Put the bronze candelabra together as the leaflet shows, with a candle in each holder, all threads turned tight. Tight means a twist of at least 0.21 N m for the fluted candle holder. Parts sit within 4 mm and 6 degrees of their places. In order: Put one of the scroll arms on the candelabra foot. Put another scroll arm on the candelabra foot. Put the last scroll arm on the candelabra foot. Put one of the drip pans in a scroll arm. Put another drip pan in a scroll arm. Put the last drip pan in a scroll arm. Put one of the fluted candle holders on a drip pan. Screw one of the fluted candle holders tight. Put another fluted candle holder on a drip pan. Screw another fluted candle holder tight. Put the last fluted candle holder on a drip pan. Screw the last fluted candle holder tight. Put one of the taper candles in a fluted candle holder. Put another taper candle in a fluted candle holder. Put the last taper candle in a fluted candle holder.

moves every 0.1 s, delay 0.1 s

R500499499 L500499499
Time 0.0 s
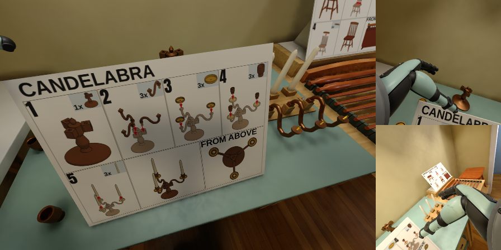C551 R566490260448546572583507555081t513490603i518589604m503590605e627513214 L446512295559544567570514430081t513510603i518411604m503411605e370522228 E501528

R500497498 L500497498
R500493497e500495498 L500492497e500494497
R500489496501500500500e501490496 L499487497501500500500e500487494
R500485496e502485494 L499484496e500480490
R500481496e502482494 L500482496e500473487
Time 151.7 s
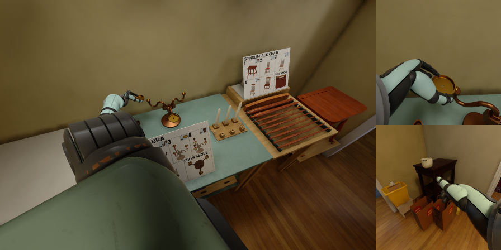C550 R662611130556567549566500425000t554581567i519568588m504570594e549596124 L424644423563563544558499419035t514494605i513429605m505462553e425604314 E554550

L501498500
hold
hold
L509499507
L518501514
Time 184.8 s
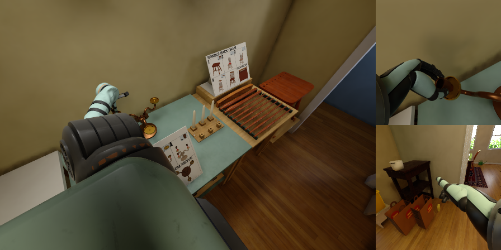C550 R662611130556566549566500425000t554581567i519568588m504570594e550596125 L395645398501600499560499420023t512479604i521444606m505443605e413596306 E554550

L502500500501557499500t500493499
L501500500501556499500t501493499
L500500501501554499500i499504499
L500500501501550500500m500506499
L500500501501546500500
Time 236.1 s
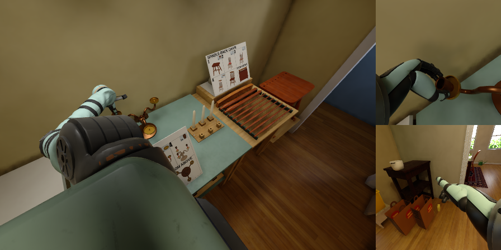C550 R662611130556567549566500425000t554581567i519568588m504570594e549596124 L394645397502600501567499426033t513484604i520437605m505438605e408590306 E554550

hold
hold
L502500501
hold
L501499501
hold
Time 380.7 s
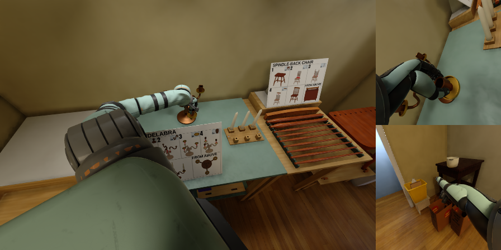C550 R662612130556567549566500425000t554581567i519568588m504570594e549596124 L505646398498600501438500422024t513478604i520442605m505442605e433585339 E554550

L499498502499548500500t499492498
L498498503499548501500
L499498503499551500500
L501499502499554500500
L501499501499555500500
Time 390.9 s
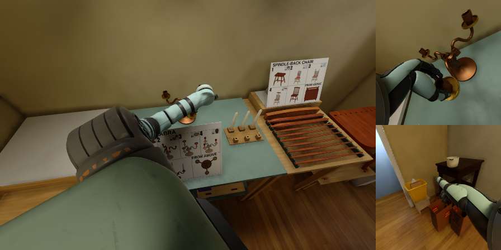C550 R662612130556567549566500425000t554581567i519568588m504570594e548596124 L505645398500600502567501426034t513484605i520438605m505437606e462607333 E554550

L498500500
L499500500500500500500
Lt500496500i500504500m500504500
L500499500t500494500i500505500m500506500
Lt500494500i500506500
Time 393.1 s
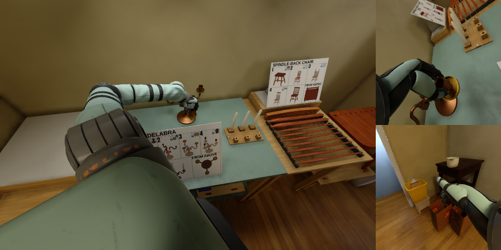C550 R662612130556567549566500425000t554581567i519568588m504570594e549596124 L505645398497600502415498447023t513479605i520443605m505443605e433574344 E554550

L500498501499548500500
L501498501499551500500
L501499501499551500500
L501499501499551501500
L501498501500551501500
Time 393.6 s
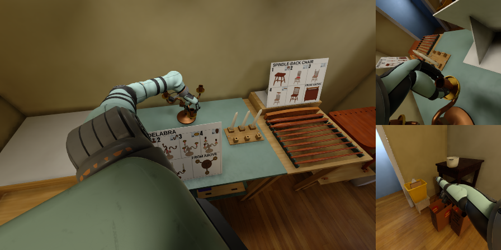C550 R662612130556567549566500425000t554581567i519568588m504570594e549596124 L505645398499600503406498535023t514479605i520443605m505443606e453582349 E554550

L502498500500538501500
L502498500499517501500
hold
L499498499
hold
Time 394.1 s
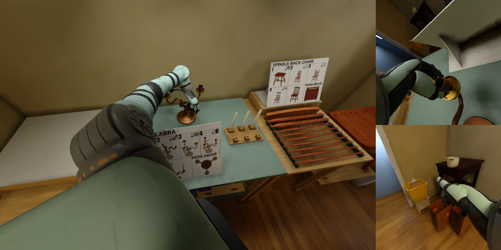C550 R662612130556567549566500425000t554581567i519568588m504570594e549596124 L505645398499600502430498571023t514479605i520443605m505442606e466581352 E554550

hold
Lt498492498
Lt499496499i500502499m500502499
Lt501500500i500499500m500499500
Lt500501500
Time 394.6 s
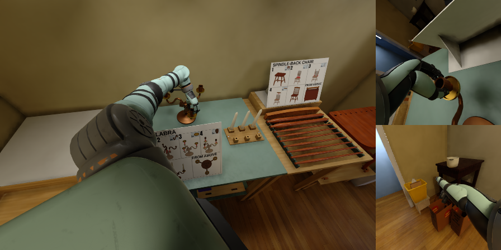C550 R662612130556567549566500425000t554581567i519568588m504570594e549596124 L505645398499600502430498571025t513479605i520442605m505442606e466581352 E554550

Lt500501500i500498500m500498500
Lt499502500i500498500m500498500
Lt500503500i500496500m500496500
Lt500504500
Lt500503500
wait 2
L499499500501487500500t499500500
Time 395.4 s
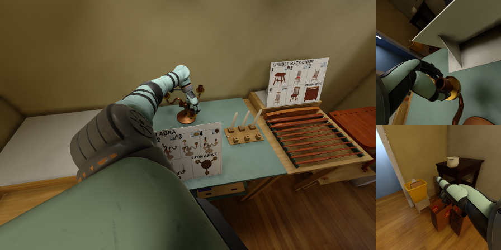C550 R662612130556567549566500425000t554581567i519568588m504570594e549596124 L505645398499600502430498571034t513484605i520437605m505437606e466581352 E554550

L499499500501465500500
L498498500501452499500e440499487
L498498499501449498500
L498498499501448497500
L499498500501448497500
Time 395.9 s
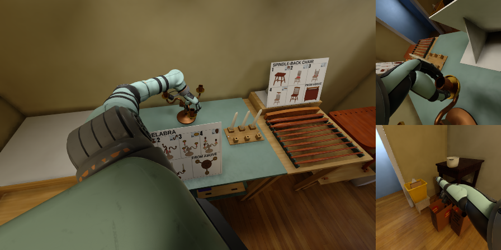C550 R662611130556567549566500425000t554581567i519568588m504570594e549596124 L505645398496600502400496506035t512484605i520437605m505437606e440578346 E554550

L501499500501452498500
L502499498501458498500e488481500
L503499497500461497500e490509491
L502499499500457497500e495534483
L499499501502451499500
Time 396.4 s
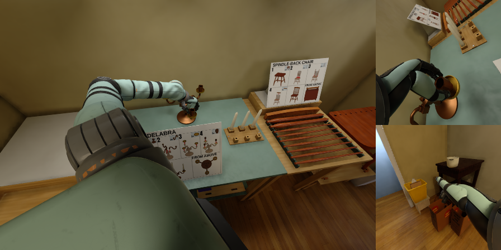C550 R662612130556567549566500425000t554581567i519568588m504570594e549596124 L505646397498600500430499429035t512484605i520437605m505437606e432578342 E554550

L498498502502448499500
L499498502502448499500
L501499501502448500500
L501499500501448500500
L501499500501448500500
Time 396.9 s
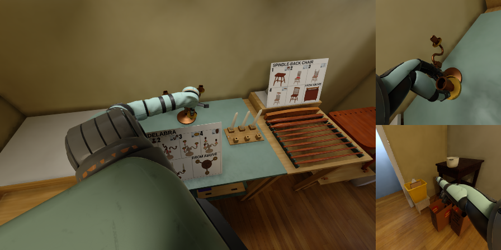C550 R662612130556567549566500425000t554581567i519568588m504570594e549596124 L505645399501600502521501402035t512484605i520437605m505437606e447599336 E554550

L501500500500451501500
L501500498500469501500
L501500498500489501500
hold
L499499500500500501500
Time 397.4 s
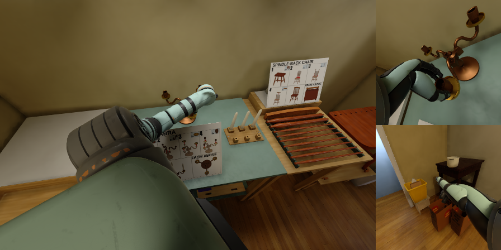C550 R662612130556567549566500425000t554581567i519568588m504570594e548596124 L505646398500600502571501429035t512484605i520437605m505437606e463607333 E554550

L499499500
Lt500497500i500503500m501503500
Lt500494500i500505500m501506500
Li500505500
Lt500495500i500505500m500506500
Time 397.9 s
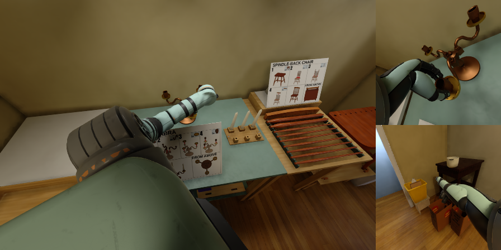C550 R662612130556567549566500425000t554581567i519568588m504570594e549596124 L505646398499600502571502429028t512481605i520440605m506441606e464607333 E554550

Lt501500500i500505500m500502499
Li500506500
Lt501495499i499502500m500504499
Lt500489498i499502499m499505499
L500498500500502500500t500490498i499501499m499504499
L499498500500519500500
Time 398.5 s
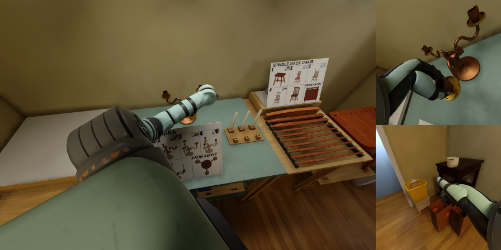C550 R662612130556567549566500425000t554581567i519568588m504570594e549596124 L505645398499600502570502428024t512480605i520443606m505443606e464606333 E554550

L499498501500540501500t500492498i500503499e451479511
L498499500499550501500
L497499500498551501500t500491498i500504499m501505498
L498498500499552500500t500490498i499504499
L500499500499553500500
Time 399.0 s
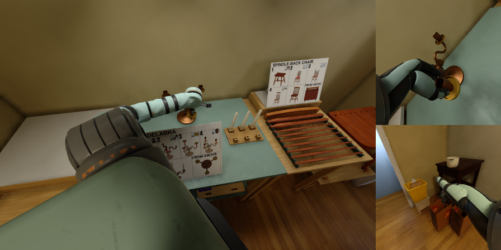C550 R662612130556567549566500425000t554581567i519568588m504570594e549596124 L505645398498600502490502401024t513480605i520444605m505443605e439591338 E554550

L500499500499553500500t499490498
L500499499499552500500
L500498500499547500500e498459517
L499498501499542501500
L498498503500541501500
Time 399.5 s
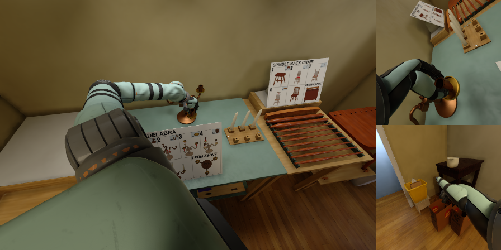C550 R662612130556567549566500425000t554581567i519568588m504570594e549596124 L505646398497600502414499448024t512479605i520444605m506443605e433572345 E554550

L499498502499545500500
L500498501499550500500
L501499501499553500500
L501499501499553501500
L502499500499552501500
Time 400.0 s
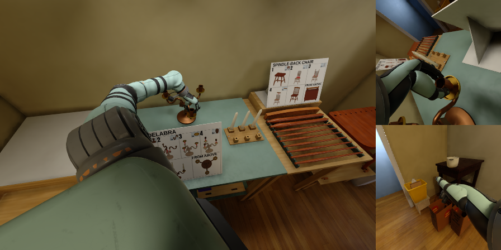C550 R662611130556567549566500425000t554581567i519568588m504570594e549596124 L505645398499600503408498538024t514479605i520443605m506443605e450581349 E554550

L502498500499544501500
L501498500499524501500t497491498
L500498500500507501500
hold
hold
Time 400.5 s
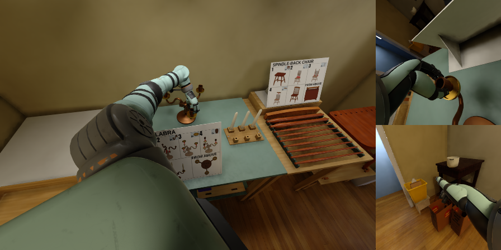C550 R662612130556567549566500425000t554581567i519568588m504570594e548596124 L505645398499600503430498572024t512479605i520443605m506442605e465580352 E554550

Lt499495499i500503499m500503499
Lt500499500i500501500m500501500
L501498500t501501500i500499500m500499500
Lt500502500i500498500m500499500
Lt500502500i500498500m500498500
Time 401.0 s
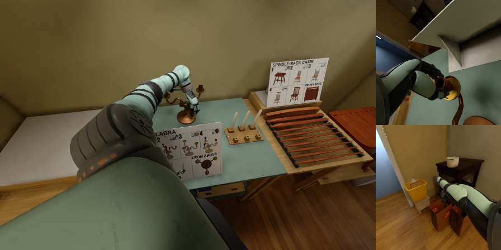C550 R662612130556567549566500425000t554581567i519568588m504570594e549596124 L505645398499600503430497572027t513481605i521441605m506441606e465580352 E554550

Lt500503500i500497500m500497500
Lt500504500i500496500m500496500
Lt500503500
hold
Li499500500
L499499500500492500500m500501500
L499500500500471500500
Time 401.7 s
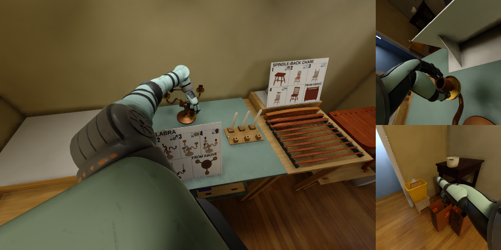C550 R662612130556567549566500425000t554581567i519568588m504570594e549596124 L505645398499600503429497570035t512484605i520437605m506437606e463581352 E554550

L498499500501454499500t500499500
L497498499501448498500
L498498499501448498500
L499499500501448498500
L500499500501449498500
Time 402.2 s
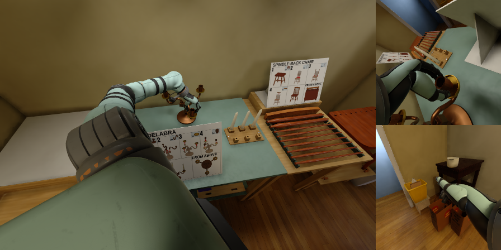C550 R662611130556567549566500425000t554581567i519568588m504570594e549596124 L505645399496600502401497490034t512484605i520437605m506438606e437577345 E554550

L502499498501455497500e485478500
L503499497501461497500e490505492
L502499499501459498500e494530484
L499499501501452499500
L499498502502448499500
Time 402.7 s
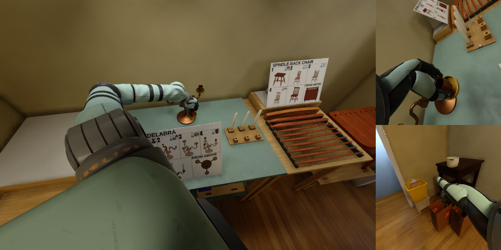C550 R662612130556567549566500425000t554581567i519568588m504570594e549596124 L505646398498600500442499419034t512484605i520437605m506438606e433582340 E554550

L500498502502447499500
L500498501502447500500
L501499501501447500500
L501499501501447500500
L500500500500448501500
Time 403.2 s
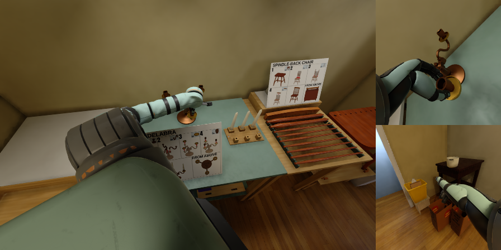C550 R662612130556567549566500425000t554581567i519568588m504570594e549596124 L505645399501600502538501408034t512484605i520437605m506438606e453602335 E554550

L501500499500462501500
L501500498500483502500
hold
hold
hold
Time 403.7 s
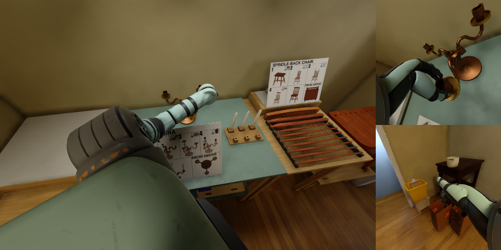C550 R662612130556567549566500425000t554581567i519568588m504570594e548596124 L505645398500600502575502434034t512484605i520437605m506438606e466607333 E554550

L499499500500500500500
L500499500t501496500i500504500m500505500
Lt501494500i500505500m500506500
Li500506500m500506500
Lt500499500i500506500m500507500
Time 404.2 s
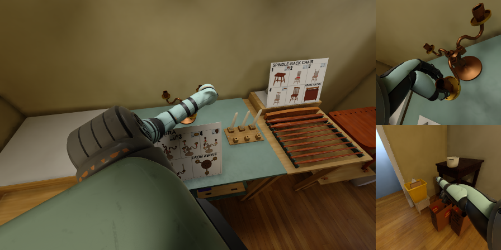C550 R662612130556567549566500425000t554581567i519568588m504570594e549596124 L505645398499600502575502434027t513481605i520441606m506442606e466607333 E554550

Li500506500m500501499
Lt500495499i500501499m499503498
Lt501489498i500502499m499504498
hold
L500499500500505500500t501491498
L499499501500524500500
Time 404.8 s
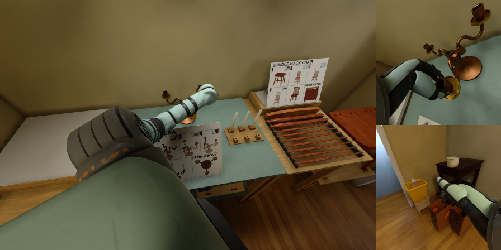C550 R662612130556567549566500425000t554581567i519568588m504570594e549596124 L505646398499600502573502431024t513480605i520443605m505443606e465607333 E554550

L499499501500543501500i499503499e447478512
L498499500499551501500
L498499500498553501500t499491498i499503499m500505498
L499499500499553500500t499490498i500504499
L500499500499553500500
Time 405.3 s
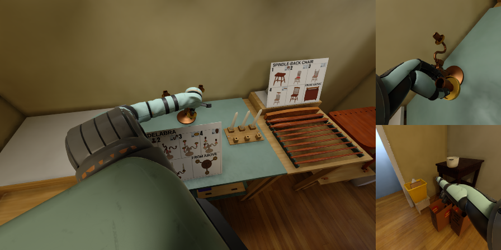C550 R662611130556567549566500425000t554581567i519568588m504570594e549596124 L505645398498600502489502401023t514480605i520443605m505444605e439591338 E554550

L500499500498553501500
L499499499498552500500t499490498i499504499
L499498500499547499500e497459516
L499498502500541500500
L498498503500540501500
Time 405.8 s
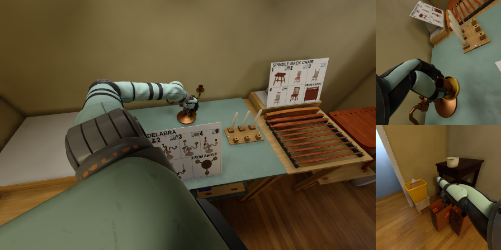C550 R662612130556567549566500425000t554581567i519568588m504570594e549596124 L505646398498600502414499448023t513479605i520443605m505443605e433572345 E554550

L499498502499546501500
L500498501499551500500
L501499501499553499500t497491498i499505499m501505499
L501499501499553500500
L502499501499553501500
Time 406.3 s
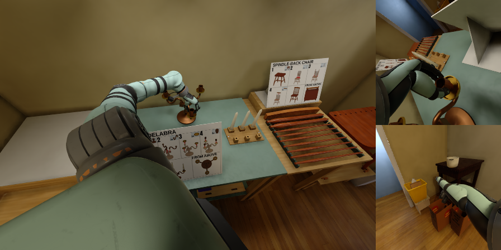C550 R662612130556567549566500425000t554581567i519568588m504570594e549596124 L505645398499600503408498539023t514479605i520443605m505443606e450581349 E554550

L502498500499543502500
L501498500500522502500
hold
hold
hold
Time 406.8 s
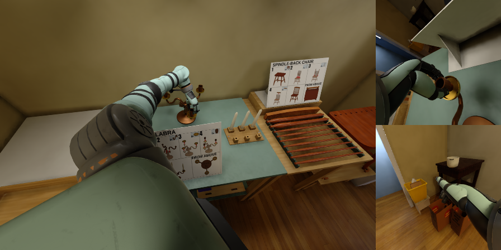C550 R662612130556567549566500425000t554581567i519568588m504570594e549596124 L505645398499600503430497571023t513479605i520443605m506443606e465581352 E554550

Lt499495499i500503499m500504499
Lt500499500i500501500m500501500
Lt500501500i500499500m500499500
Lt500502500i500498500m500498500
Lt500502500i500498500m500498500
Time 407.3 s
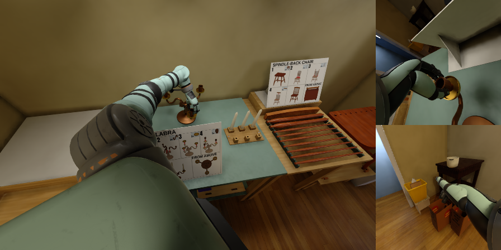C550 R662612130556567549566500425000t554581567i519568588m504570594e549596124 L505645398499600503430497571027t513481605i520441605m506441606e465580352 E554550

Lt500503500i500497500m500497500
Lt500503500i499496500m500496500
Lm500497499
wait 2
L500499500500490500500
L499499500500469499500
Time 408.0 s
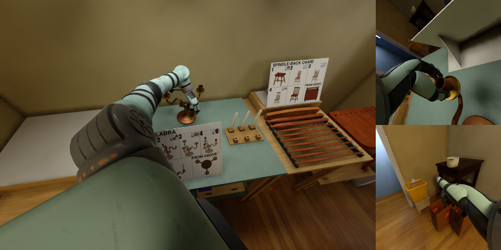C550 R662612130556567549566500425000t554581567i519568588m504570594e549596124 L505645398498600503428497570034t513484605i519437605m506437605e463581351 E554550

L498499500500453498500
L498498500501447498500i501501500e442492486
L498498499501447498500
L499498499501449498500
L501499500501452498500
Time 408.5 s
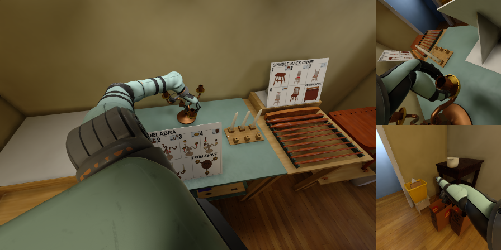C550 R662611130556567549566500425000t554581567i519568588m504570594e549596124 L505646398496600502401497488034t513484605i520437605m506437605e437575346 E554550

L502499498501457497500e488479501
L503499497500462497500e490505493
L502499498500460498500e493530485
L499499501501453499500
L499498502502448499500
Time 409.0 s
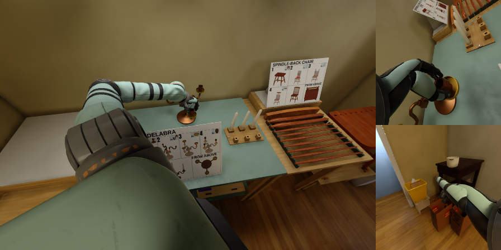C550 R662612130556567549566500425000t554581567i519568588m504570594e549596124 L505646398498600500441499419034t513484605i520438605m506437605e432580341 E554550

L500498502502446499500
L501499501502446500500
L501499500502446500500
L501499500501446500500
L501500500500447500500
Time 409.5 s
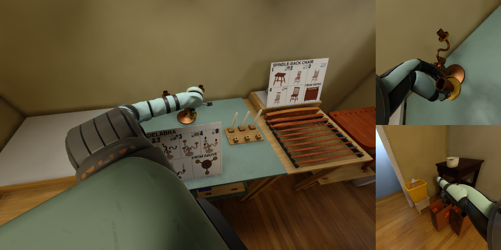C550 R662612130556567549566500425000t554581567i519568588m504570594e549596124 L504645399501600502539501408034t513484605i520438605m506437605e452600337 E554550

L501500498500458501500
L501500498500479502500
hold
hold
hold
